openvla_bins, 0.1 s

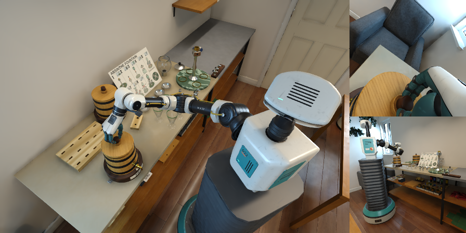R -286 110 969, -6 68 73, -57 57 -58, 19, tips 17 29 125, 20 64 125, 4 62 125, -10 40 66, -22 39 60. Base. Camera 1857, 3 -67 -74

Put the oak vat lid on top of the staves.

128 129 129 128 129 127 12 128 128 128 128 128 128 128 128 128 128 128 128 128 128 128 128 128 128
